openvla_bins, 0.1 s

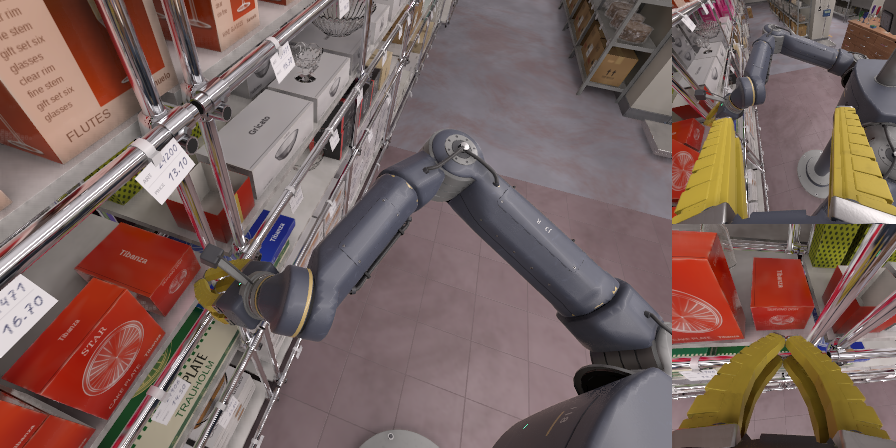R -224 108 585, -76 2 65, 47 -66 58, 0. L -52 207 217, 47 -32 82, 85 41 -32, 110. Camera 635, 5 -64 -77

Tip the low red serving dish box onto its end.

117 125 131 127 128 123 0 128 128 128 128 128 128 255
